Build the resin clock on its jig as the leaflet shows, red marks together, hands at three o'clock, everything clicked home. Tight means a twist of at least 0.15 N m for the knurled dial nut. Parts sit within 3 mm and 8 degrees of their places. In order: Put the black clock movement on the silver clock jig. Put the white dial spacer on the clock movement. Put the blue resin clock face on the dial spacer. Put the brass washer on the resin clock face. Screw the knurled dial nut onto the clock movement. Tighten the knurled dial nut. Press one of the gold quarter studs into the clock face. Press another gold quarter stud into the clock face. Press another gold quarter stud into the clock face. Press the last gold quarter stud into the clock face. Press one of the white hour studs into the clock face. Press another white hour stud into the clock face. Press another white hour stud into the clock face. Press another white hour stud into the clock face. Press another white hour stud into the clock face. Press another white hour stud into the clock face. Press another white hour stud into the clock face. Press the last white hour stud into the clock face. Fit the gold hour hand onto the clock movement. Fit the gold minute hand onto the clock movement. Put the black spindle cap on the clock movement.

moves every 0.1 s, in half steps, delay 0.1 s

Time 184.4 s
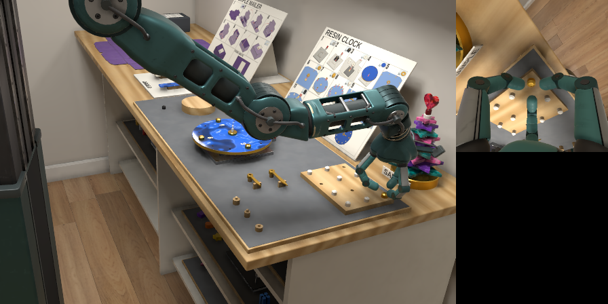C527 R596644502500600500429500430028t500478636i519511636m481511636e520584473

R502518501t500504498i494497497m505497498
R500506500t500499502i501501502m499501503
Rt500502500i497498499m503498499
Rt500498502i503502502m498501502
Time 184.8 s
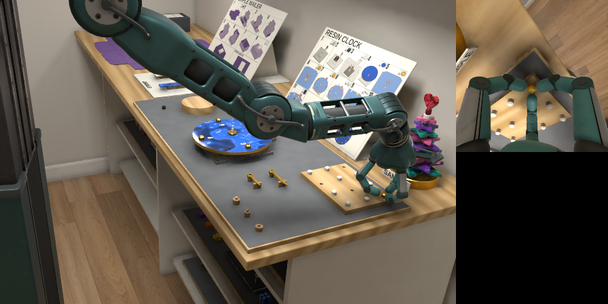C527 R597647502500600500429500430021t500481635i516509635m484509635e520584473

Rt500502501i499500501m501499501
Rt500504501i497498502m503498502
Rt500505500i497498501
Rt500505500i496498500m504497500
Rt500504500i495497500m505497500
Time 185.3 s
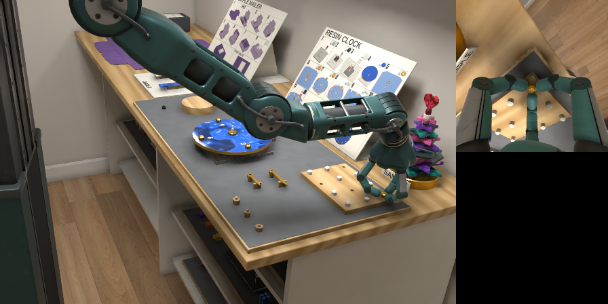C527 R597647502500600500429500430015t500484637i514508637m487508637e520584473

Rt500500499i499499499m501499499
Rt500504496i494497495m506496495
Rt500508493i489493490m512493490
R500498500t500511492i485491488m515491487
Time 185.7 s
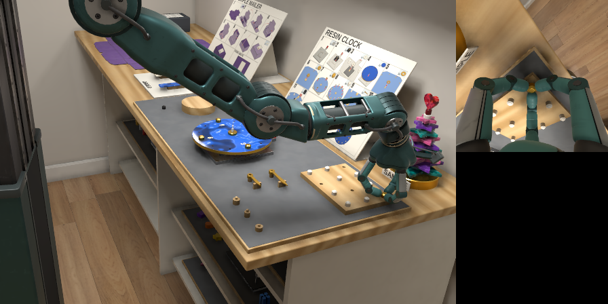C527 R596647502500600500429500430012t500485636i513507637m488507637e520584473

R499478502i486492489m514492489
R496456507500496500500t500510494
R489440530500490500500
R478436552500484500500
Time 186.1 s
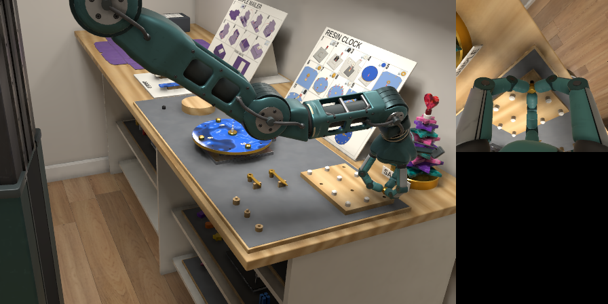C527 R596643502500600500430500429011t500486635i512507636m489507636e520585473

R466448573500482500500
R458466587499482502500
R453480593499482502500
R451484592500480500500
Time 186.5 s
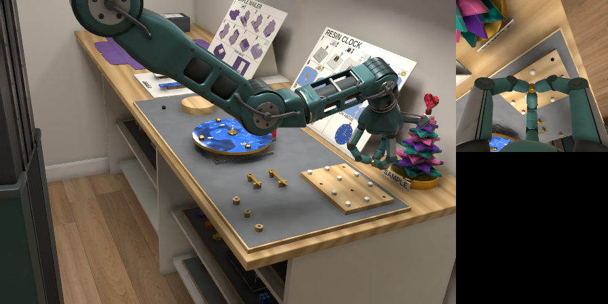C527 R589632517500600500439500421011t500486635i512507636m489507636e518585480

R444492588500480500500
R439496587500480500500
R436500585502482501500
R435500583502482501500
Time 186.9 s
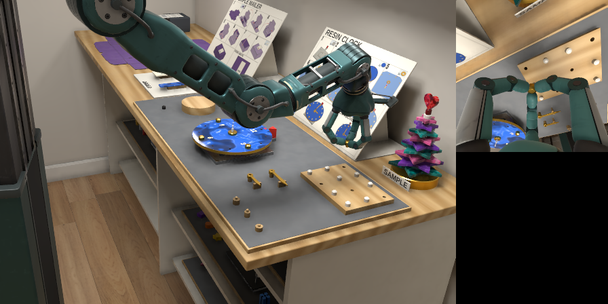C527 R576630538500600500453500412011t500486635i512507636m489507636e511586491

R431500581500480500500
R430500577500480500500
R425500573502480501500
R422500571502480501500
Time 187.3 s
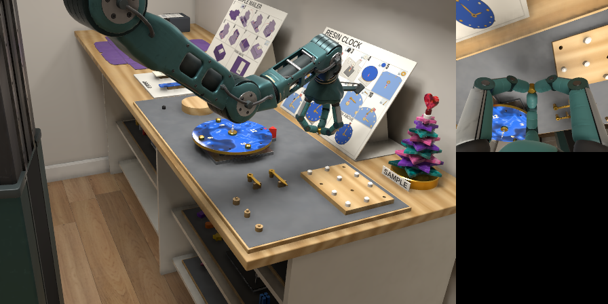C527 R561630555500600500466500406011t500486635i512507636m489507636e504587499

R419500568500482500500
R417500567500482500500
R414502561502480501500
R416504555502480501500
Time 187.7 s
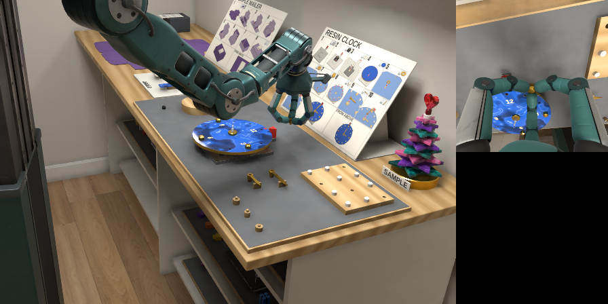C527 R546630568500600500477500403011t500486635i512507636m489507636e498588504

R432514542500484500500
R453524529500490500500
R477526512500494500500
R493522502
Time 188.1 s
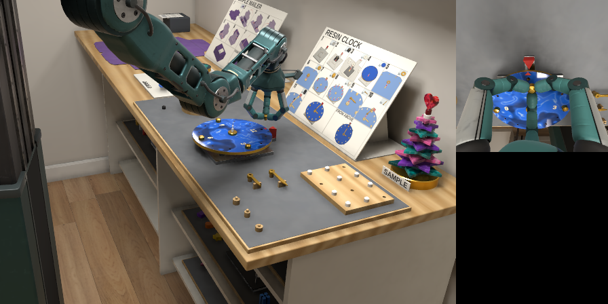C527 R531633577500600500489500401011t500486635i512507636m489507636e491590508

R500514500
hold
hold
hold
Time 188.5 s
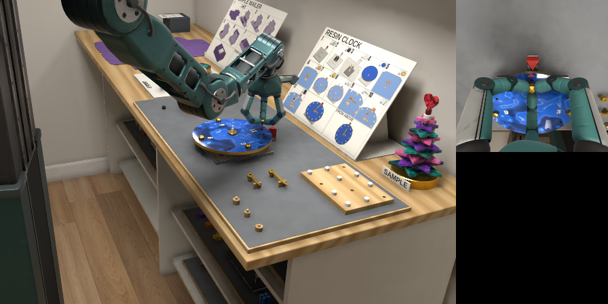C527 R530636578500600500490500400011t500486635i512507636m489507636e491590508

hold
R501508498
R500518497
R498522499
R500518500
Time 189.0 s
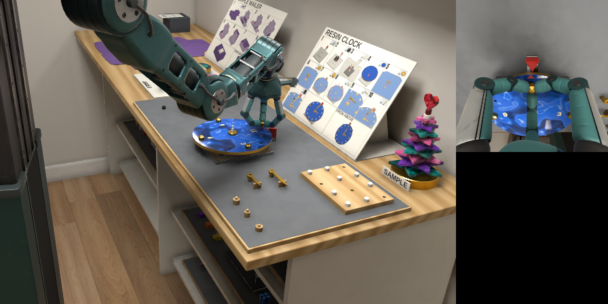C527 R530639578500600500490500400011t500486635i512507636m489507636e490591507

R500510500
hold
R500502500
hold
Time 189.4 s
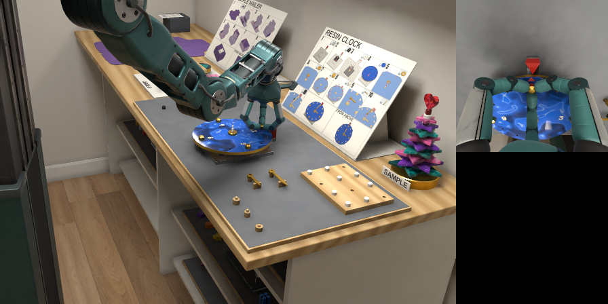C527 R530640578500600500490500400011t500486635i512507636m489507636e490591507

hold
R498504499
R497508497
R495512496
R495516496499500502500
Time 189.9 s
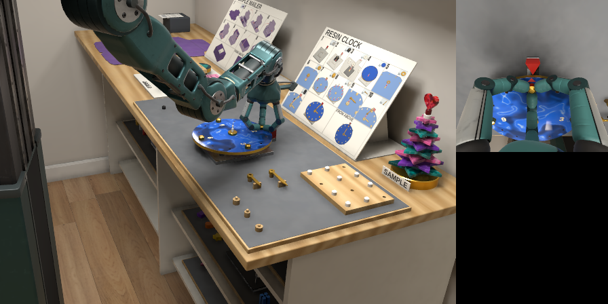C527 R530641578501600500490501400011t500486635i512507636m489507636e490592507

R494520495
R492524494
hold
hold
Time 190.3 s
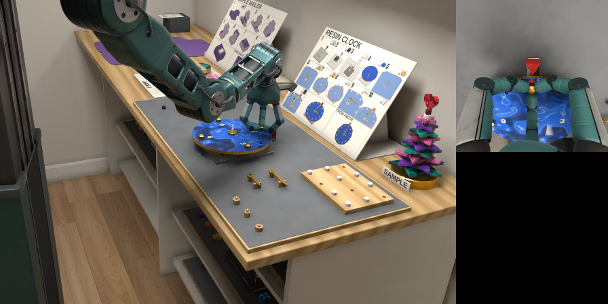C527 R530641578501600501490501400011t500486635i512507635m489507635e490592507

R494512498
R497502497
R498496499i486491489m513492490
R500490500
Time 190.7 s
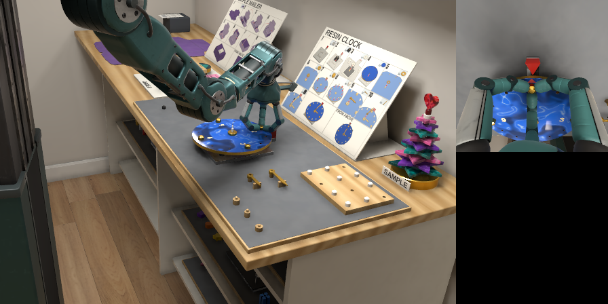C527 R530641578500600500490500400011t500486636i512507636m489507636e490592507

R503490500i486491489
Ri486491488
Ri486491488
Ri486491488m513492489
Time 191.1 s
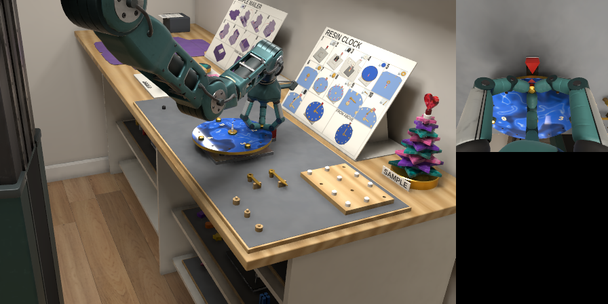C527 R530640578500600500490500400011t500486636i512507636m489507636e490591507

Ri486491488m513492489
Ri487491488m513492489
Rt500507495i490493492m510494492
R500500500t500503499i496497498m504498498
R500504500t500499500i501500500m499500500
Rt500498500
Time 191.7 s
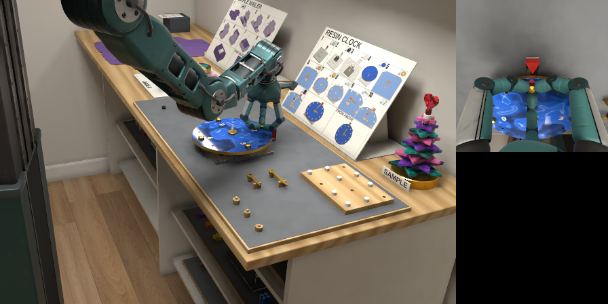C527 R530640578500600500490500400011t500486636i512507636m488507636e490591507

R501498498t500498499i502501499m498501499
R507480495500502500500t500498499i502501499m498501499
R516462490500506500500t500495500i505503500m494503500
R544464471500512500500t500494501i506503501m494504501
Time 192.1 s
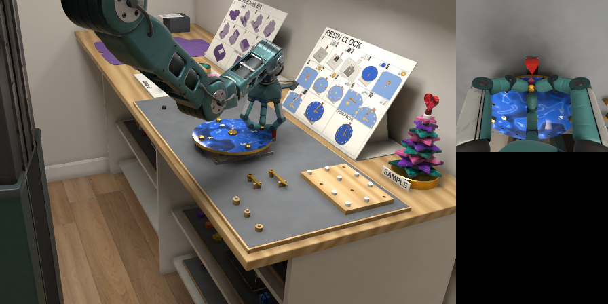C527 R531638577500600500489500401016t500483635i514508635m486508636e491591507

R575478453500518500500
R589490438500520500500
R590496434500520500500
R587500431500522500500
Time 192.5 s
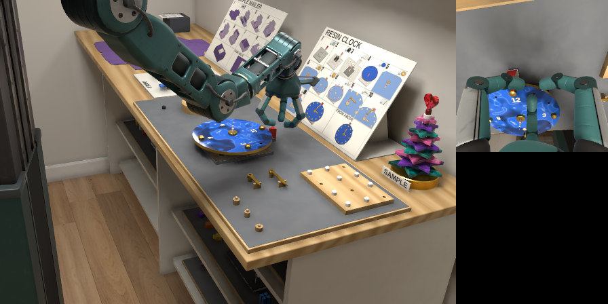C527 R547634567500600500476500403028t500478636i519511636m481511637e499589502

R584500429500522500500
R580500424500522500500
R578500419500520500500
R575500417500520500500
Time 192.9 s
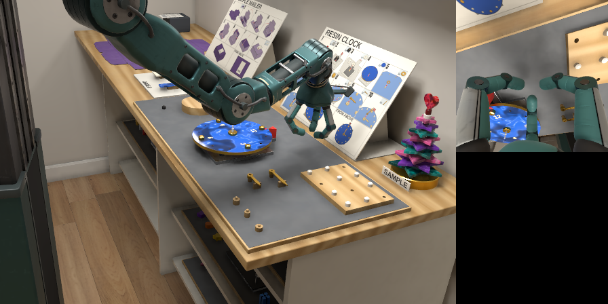C527 R564634551500600500461500408028t500478636i520511637m480511637e507588495

R572500414498522499500
R566500412498522499500
R563500410498520499500
R560502407500520500500
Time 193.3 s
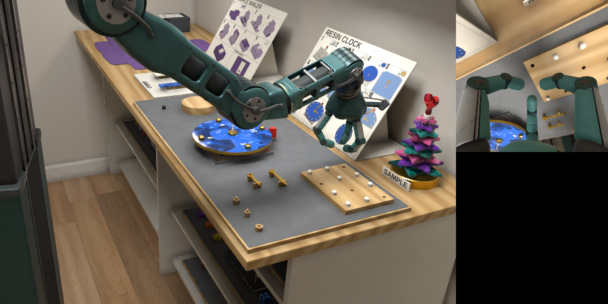C527 R578634535500600500449500414029t500478636i520511637m480511637e512587488

R555504408500520500500
R541516425500516500500
R527528447498512499500
R513530475498508499500
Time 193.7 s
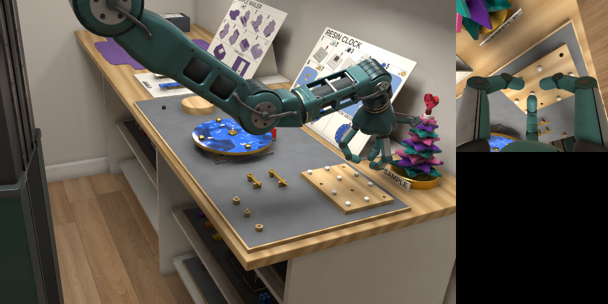C527 R590636515499600501437500423029t500478636i520511637m480511637e518585479

R504524493
R500514500
hold
hold
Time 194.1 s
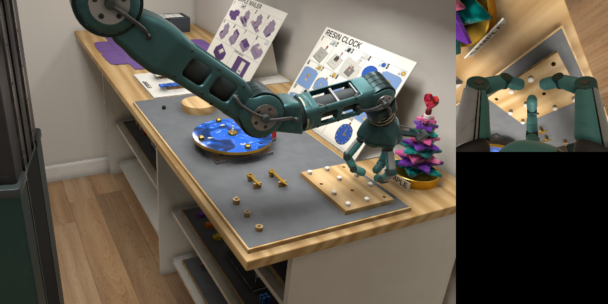C527 R591640513500600500435500424029t500478636i520511637m480511637e517586478

hold
R499500502
hold
hold
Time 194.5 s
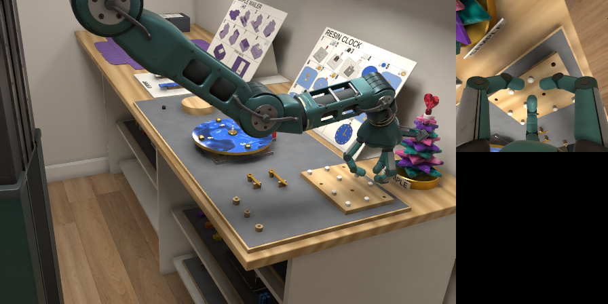C527 R591640513500600500435500424029t500478636i520511637m480511637e517586478

hold
R500514500t500504500i498499500m503498500
R502526501t500503499i498499498m503498498
R500532503t500506497i493496496m507496496
